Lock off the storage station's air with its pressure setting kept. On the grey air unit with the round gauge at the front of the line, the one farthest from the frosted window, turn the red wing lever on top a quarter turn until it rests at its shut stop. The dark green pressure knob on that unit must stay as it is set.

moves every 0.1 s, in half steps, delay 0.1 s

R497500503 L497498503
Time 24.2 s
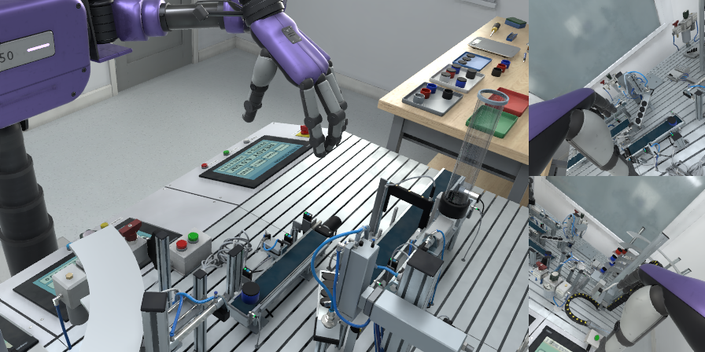C536 R371626397500600500578500438168t526482716i537682718m507683719r478684713l451681680e242613389 L522645498500600500421500562168t526519716i537318718m507317719r478316713l451319680e506622631

hold
Li502500500m501500500r500518502l500504502
R498496501 Li503500500m502500500r501572489l503539511
Li504500500m503500500r503602448l510593492
Lm503500500r504584408l513604443
Lr504537427l508563421
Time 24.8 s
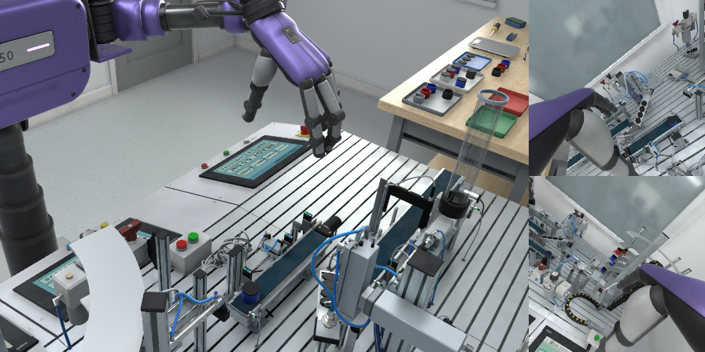C536 R371626397500600500578500438168t526481716i537682718m507683719r478684713l451681680e242613389 L522645498500600501421500562168t526519716i540318718m509317719r479394696l455370690e506622631

Ll502515441
Ll500499479
Lt500499500i500502501m500501500r500498492l501498491
L490500498499500498500t500491502i500512501m500509500
L479498491497500497500t500486502i500514501m500512500
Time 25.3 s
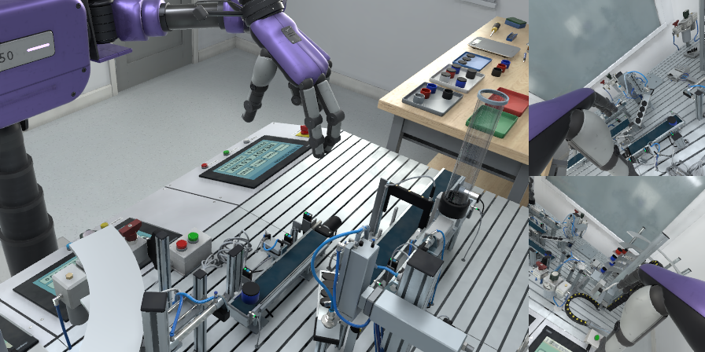C536 R371626397500600500578500438168t526481716i537682718m507683719r478684713l451681680e242613389 L522645498500600501421500562168t526519716i541318719m511317719r483431621l463433608e506622631

L460498481496500495500t500487501i500511500m500512500
L444498471495500494500t500492500i500510499m500512500
L428500461496500493500i500511500m500512500
L417502455496502493500i501511500m500512500e490500438
L413502450496502493500t500497498i501512500m500512500e487496435
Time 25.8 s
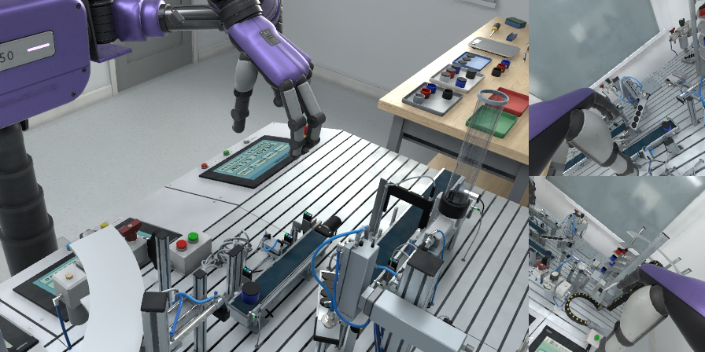C536 R371626397499600500578500438168t526481716i537682718m507683719r478684713l451681680e242613389 L511645492505600496421506561136t526501720i541340719m511337719r483430616l463432604e506622626

R497498503 L413502450495500494500t500490500i500511500m500512500e486498434
L412502451495502494500t500488500i500512500m500512500
L412504451496502495500t500489500i500512500m500512500
L412508451496502495500t500490500i500512500m500512500
L413508450495502494500t500489500i500512500m500512500e475502427
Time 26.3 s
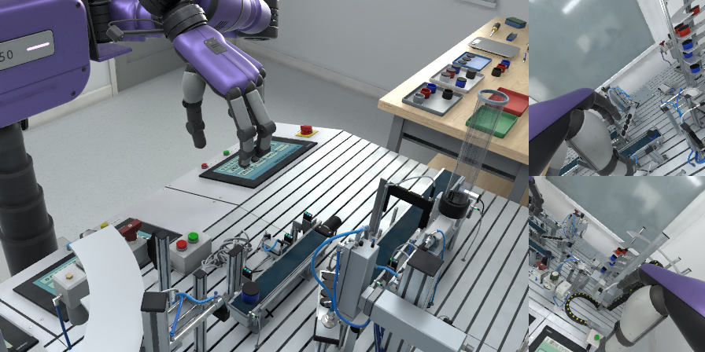C536 R371626397499600500578500438168t526481716i537682718m507683719r478684713l451681680e241612389 L488646478512599491422515561106t526490718i542359720m511357719r483430616l463432604e501619610

L412510451495502494500t500489500i500512500m500512500e473504428
L412510454495502494500t500489500i500512500m500512500e472506430
L413514453495502494500t500489500i500512500m500512500e469508429
L415522452495502494500t500489500i500513500m500512500e469504435
L416528453493502495500t500489500i500512500m500512500e466470450
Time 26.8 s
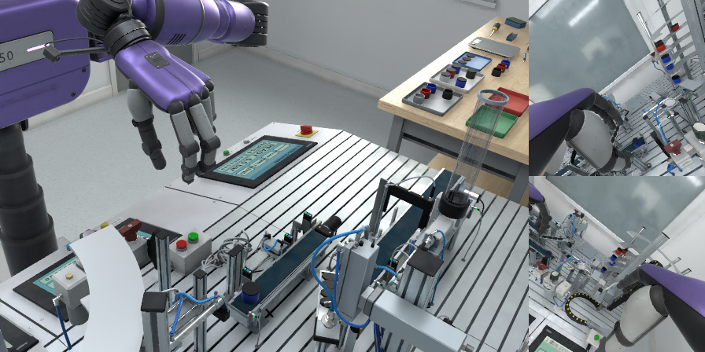C536 R371626397499600500578500438168t526481716i537682718m507683719r478684713l451681680e242613389 L466650464519597486423523560069t526473718i542379720m511377719r483430616l463432604e493617590

L419534456493502495500t500488500i500506500m500510500e464450460
L431540464493502495500t500488500i500504500m500505500e469478461
L447546474495502497500t500488500m500503500e482518463
L467548483t500487500e494536474
L482544491t500496499i499502499m500503499r500500499l500500499e502538487
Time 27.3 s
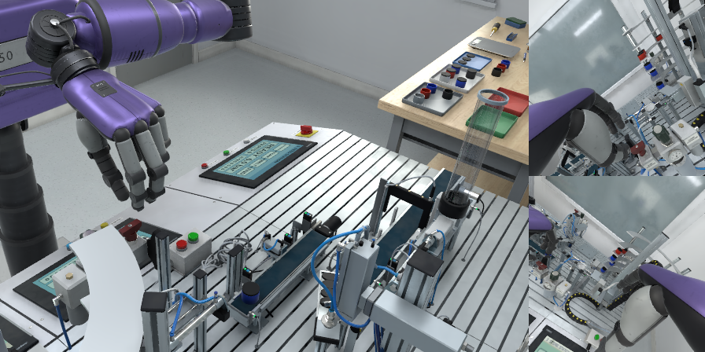C536 R371626397500600500578500438168t526481716i537682718m507683719r478684713l451681680e242613389 L446660452525595482425531558037t527454718i542391720m511390719r483430616l463432604e483608576

L487534498t500490497i499506498m500506498r500499495l500499496
L493524501t500497499i500501499m500501499r500500499l501500500
L497512503t500491498i500502499m500502499r500500498l501500498
Lt501487497i499504499m500504498r500500495l501499496
L498500501500500500500t501487497r500500495l501499496
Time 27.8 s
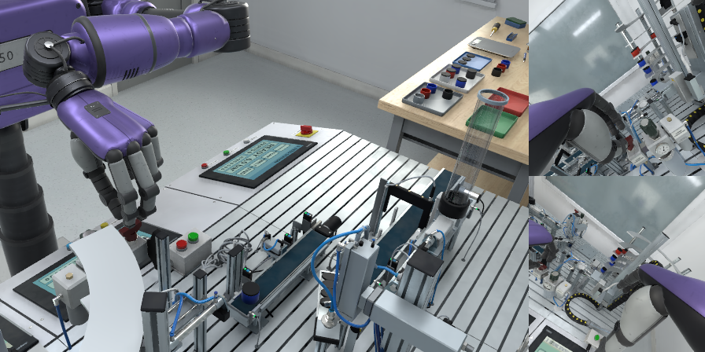C536 R371626397500600500578500438168t526481716i537682718m507683719r478684713l451681680e241613389 L444669450525595481425531559022t527443716i541394718m511394718r483430614l463432603e482613574

L498498501t500494499r500500495l501499496
Lt499512504i501493502m500493503r500500504l500501503
Lr499499506l499500505
hold
L495496504r500500503l501500503
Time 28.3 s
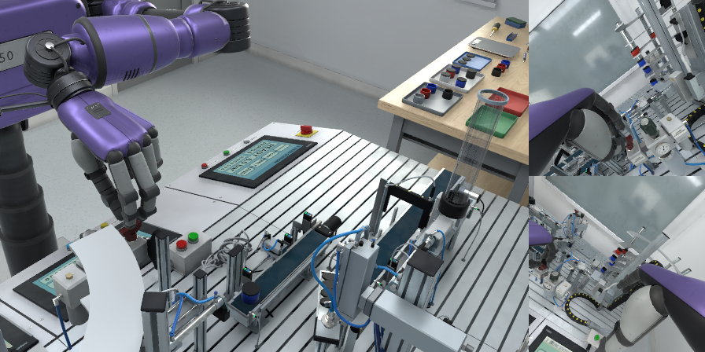C536 R371626397500600500578500438168t526481716i537682718m507683719r478684713l451681680e241613389 L444669450525595481425531559022t527441717i541393719m511393719r483429612l462431601e482613574

hold
L497496503l501501501
hold
hold
L498512501
L498528501
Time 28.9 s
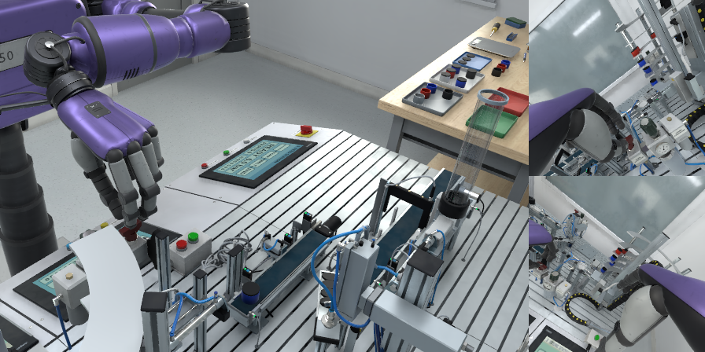C536 R371626397500600500578500438168t526481716i537682718m507683719r478684713l451681680e241613389 L444669451525595481425531559027t527445718i541392719m511391719r483430615l463432604e482613574

L498538501
L498536501e506526500
Re522500495 L497528503
L497516503
L497500500
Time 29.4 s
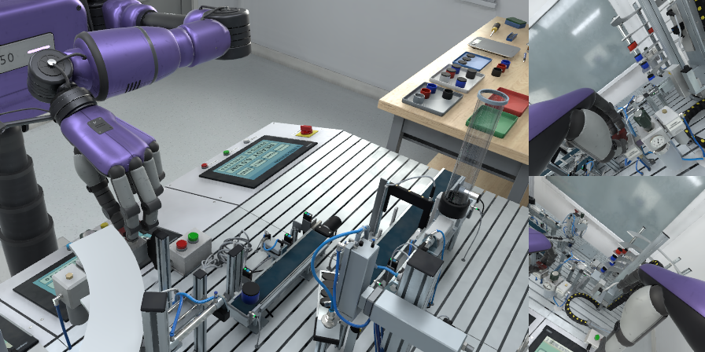C536 R371626397499600500578501438168t526481716i537682718m507683719r478684713l451681680e242613388 L444678451525595481425531559027t527445718i541392719m511391719r483430615l463432604e483617573

L495504504
hold
hold
Lt500496500i500503500m500504500
Lt500495500i500504500m500505500
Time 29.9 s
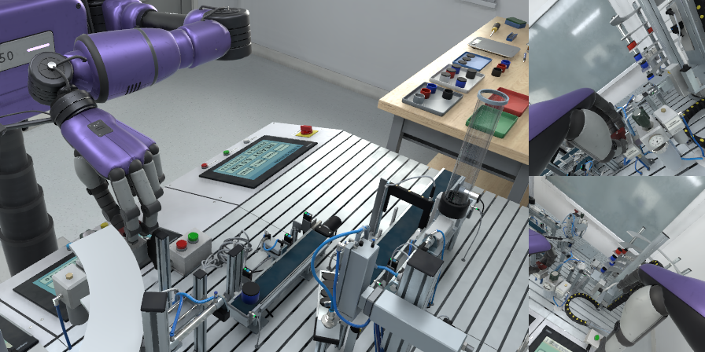C536 R371626397500600500578500438168t526481716i537682718m507683719r478684713l451681680e242613389 L444679450525595481425531559027t527445718i541392719m511391719r483430615l463432604e483617573

Li500504500m500505500
Lt499500500i500504500m500505500
Li500504500m500505500
Li500505500m501500500
Lt500495499i500501500m500502499
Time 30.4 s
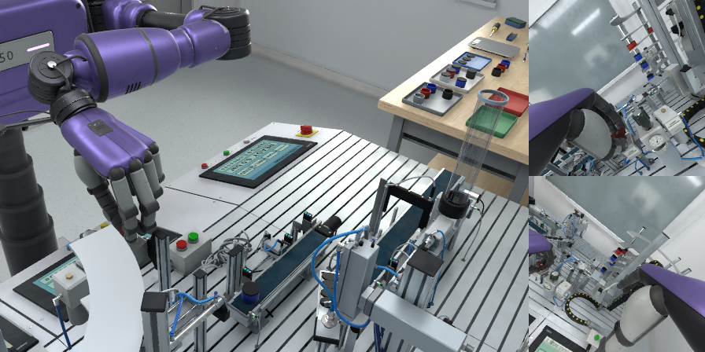C536 R371626397500600500578500438168t526481716i537682718m507683719r478684713l451681680e242613389 L444679451525595481425531559018t526442718i541397719m511398720r483430615l463432604e483617573

Lt501484496i499505498m500507497r500500496l501499497
Lt502475492i498510496m499512495r500500495l501499495
Lt502474491i498512495m499513494r500500495
L498498501500502500500t502474491i498513495m499514494r500500495l501499496
L498498501500510500500r500499495l501499496
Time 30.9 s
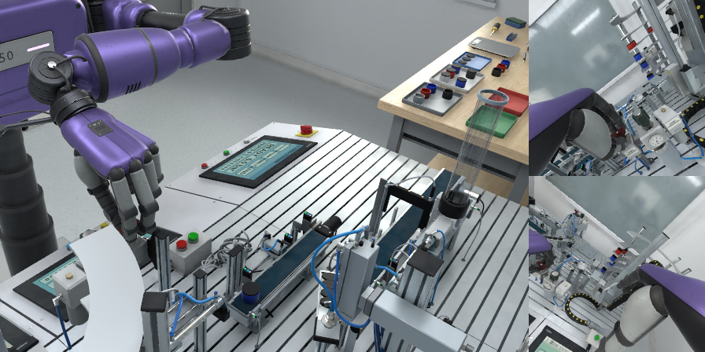C536 R371626397500600500578500438168t526481716i537682718m507683719r478684713l451681680e242613389 L444679451524595481425531559013t527438717i541399719m511399719r483430610l463431599e483617573

L500498503500518500500r500499495l501499496
L500498503497528500500r499499495l500499496
L500498503497534500500m499512495r499499495l500499496
L498498504497538500500
L500498503497538503500i497516495m499509496r500498496l500499496
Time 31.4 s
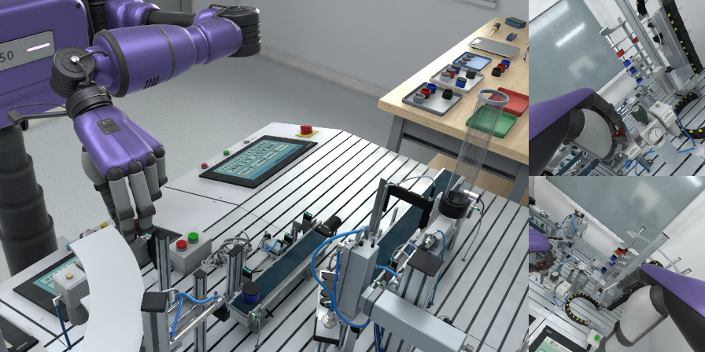C536 R371626397500600500579500438168t526481716i537682718m507683719r478684713l451681680e241613389 L444679451520595477441530575013t530439717i542396720m511402718r483429602l462428592e489619582

L500498503497538503500
L497498503496540501500t496474491m500506497r500498497l500499498e539534574
L497498503496540501500t494474492r499498498
L497498503497540503500
L497498503495540504500
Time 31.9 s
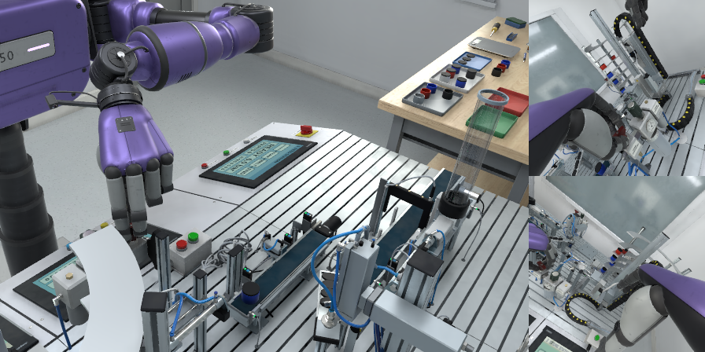C536 R371626397500600500578500438168t526481716i537682718m507683719r478684713l451681680e241613389 L445679451511596473470529591013t532439717i541395720m511404718r482426598l461427589e498623599

L498498501495538504500t493475491i498519493r500498499
L498500501496538501500e517524545
L497500503496538501500
L497498503495538504500
L498498501495538504500
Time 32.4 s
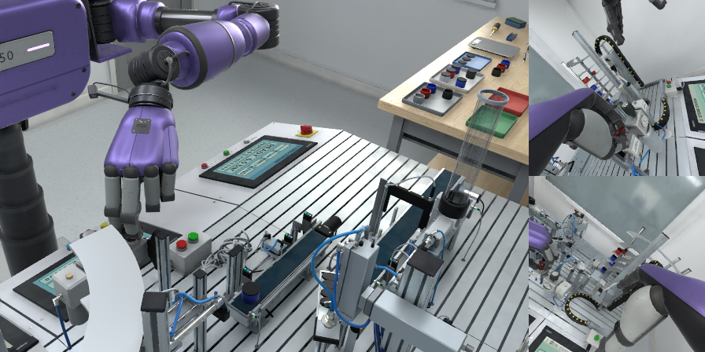C536 R371626397500600500578500438168t526481716i537682718m507683719r478684713l451681680e241613389 L445679451500596471504529596013t531438717i541395720m511403718r483425598l461427589e503625612

L498498501496536501500
L498498501496536501500t492475491i498518494m499506498
L497498500497536503500
L497498500497536503500
L497498500497536503500
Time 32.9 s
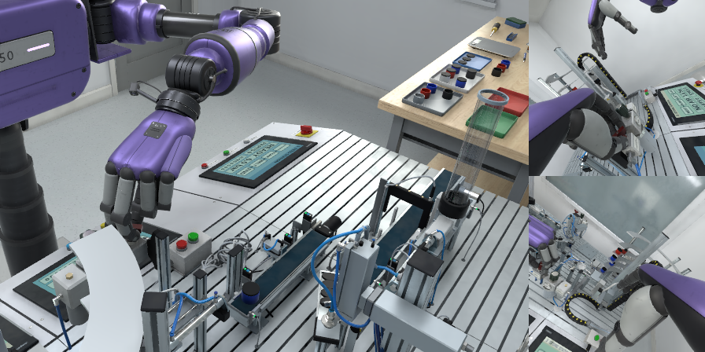C536 R371626397500600500578500438168t526481716i537682718m507683719r478684713l451681680e241613389 L445679451490596473536529588013t530439718i541395720m510403718r483424598l461427589e504630614

L497498500497538503500
L497498500498538504500
L497498500500538503500t491475491m500505497
L496498498501538502500e473540428
L496498498501536502500
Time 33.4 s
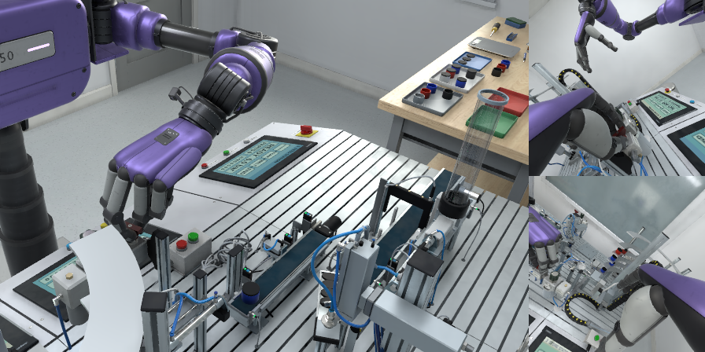C536 R371626397500600500578500438168t526481716i537682718m507683719r478684713l451681680e241613389 L446679451479595477564531570013t530439717i541395720m511403718r483424598l461427589e502644605

L496498498500534500500
L496498498500532500500
L494498500502524499500t490475491
L494498500502518499500
L493498501502512499500t489475491i498517495m500504499
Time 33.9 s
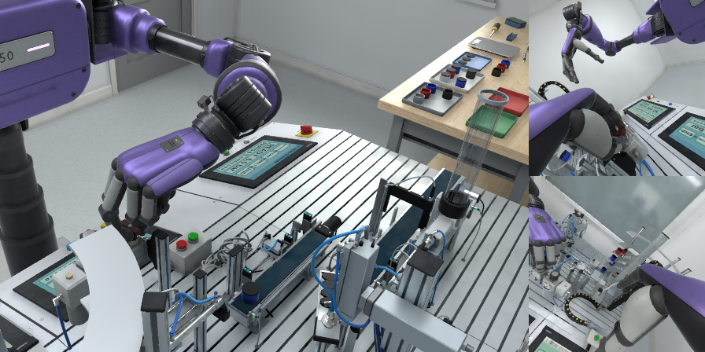C536 R371626397500600500578500438168t526481716i537682718m507683719r478684713l451681680e242613389 L446679450474595483581531550013t531439718i541395720m511403718r483424598l461427589e496648591

hold
hold
Lt487475490i498519493
hold
Li498517494m500502499
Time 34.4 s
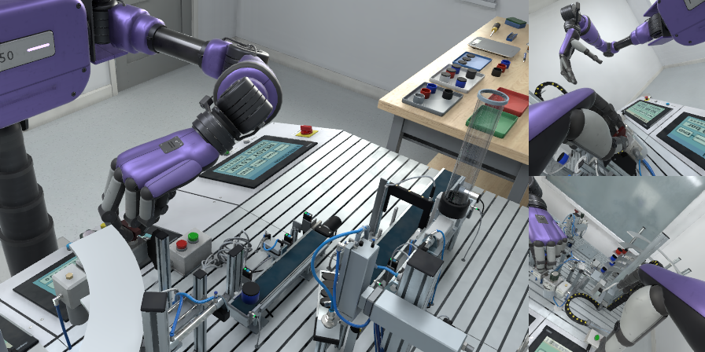C536 R371626397500600500578500438168t526481716i537682718m507683719r478684713l451681680e242613389 L446679450474595485582530549013t531439717i541395720m511404718r483424598l461427589e495647589

hold
hold
hold
L494498502498506501500t492486496i499510497m500501500
L494498502498508501500t499499500i500501500m500501500l500500501
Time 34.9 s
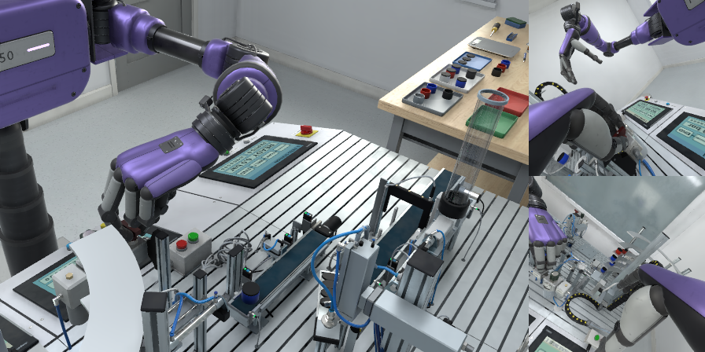C536 R371626397500600500578500438168t526481716i537682718m507683719r478684713l451681680e242613389 L445679450474595484582531549014t530440717i541395720m511404718r483424598l461427589e495647589

L494498502500510500500t500501500i500499500m500499500l500500501
L494496502t499502500i500497500m500497500l501500500
L495492504t499503500i500497500m500495500l501500500
L498484504t498505499i500494499m500489500r500501503l501501502e488494476
L498472504t496508499i500494499m500487500r500504506l501503505e489484478
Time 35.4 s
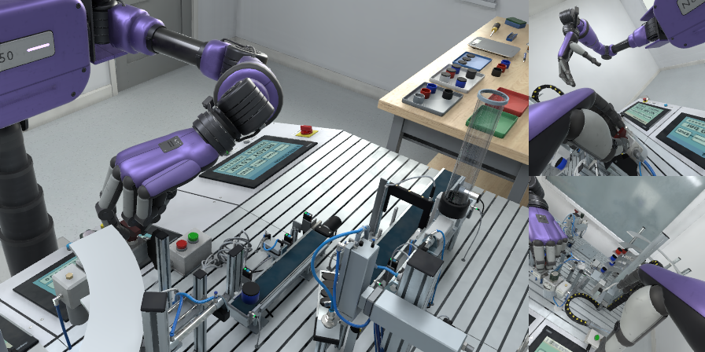C536 R371626397500600500578500438168t526481716i537682718m507683719r478684713l451681680e242613389 L445677450473595485583531546023t531445718i541391721m511400718r483424598l461427589e494647587

L497458503t496505500i501497499m500490501r500504512l502503510
L498442507500494500500t497501500m500495501r500501508l501501506
L500426513499488498500r500501504l501501503
L504414533499480498500r500500504l500500503e518462537
L507410555500474500500e529460565
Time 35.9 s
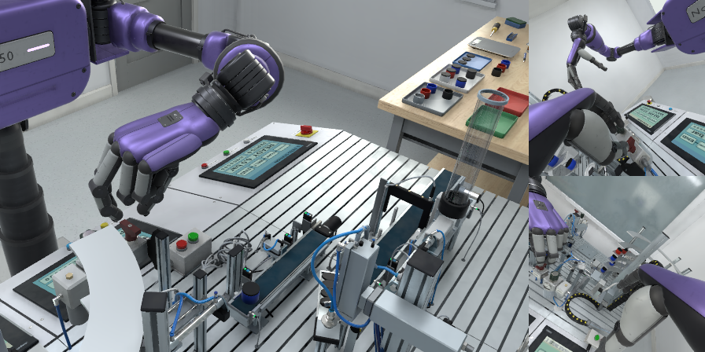C536 R371626397500600500579500438168t526481716i537682718m507683719r478684713l451681680e242613389 L445663452474595484581531551036t526449717i542387719m511388719r483429609l462431598e495640588

L514420572498472501500r500500504l501500503e534470587
L517434585498472501500r500501503l501500503e534480602
L516454584497472503500r500501503l501501502e529490596
L512468573498476504500l501501502e521496587
L510480555501482504500e512498561
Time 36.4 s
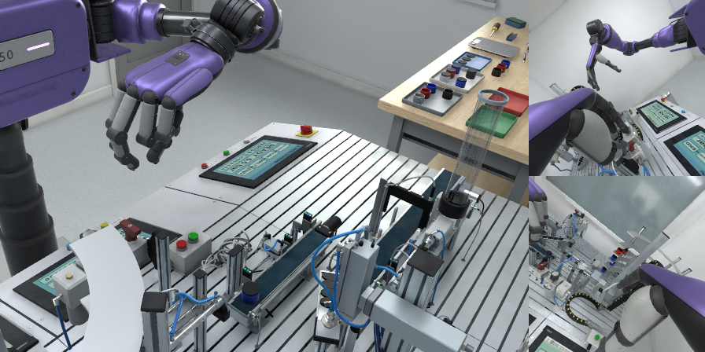C536 R371626397500600500579500438168t526481716i537682718m507683719r478684713l451681680e241613389 L450645471481595476563531571035t526449717i542387719m511388719r483429615l463431603e505628617

L508488538503488503500e506506532
L503494519503494500500
hold
hold
hold
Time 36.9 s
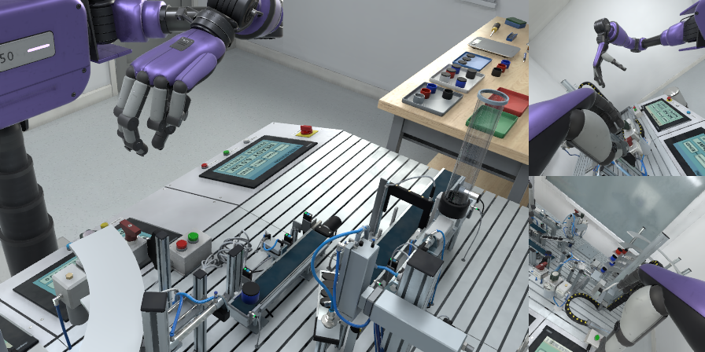C536 R371626397500600500578500438168t526481716i537682718m507683719r478684713l451681680e242613389 L451643477482595474556531577035t526449717i542387719m511388719r483430616l463432604e507625630

hold
hold
hold
hold
hold
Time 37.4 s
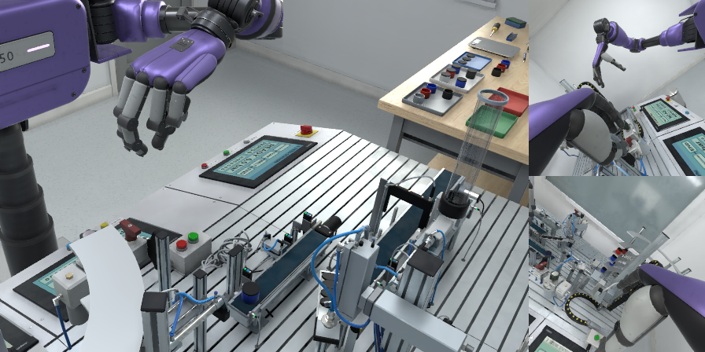C536 R371626397500600500578500438168t526481716i537682718m507683719r478684713l451681680e242613389 L451643477482595475557531576035t526449717i542387719m511388719r483430616l463432604e507625629

hold
hold
hold
hold
hold
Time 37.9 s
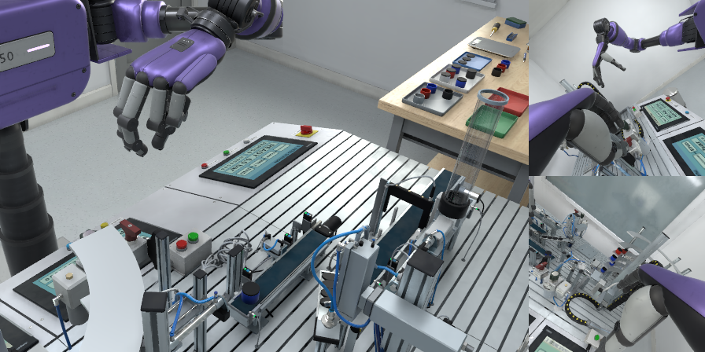C536 R371626397500600500578500438168t526481716i537682718m507683719r478684713l451681680e242613389 L451643477482595475557531576035t526449717i542387719m511388719r483430616l463432604e507625629

done
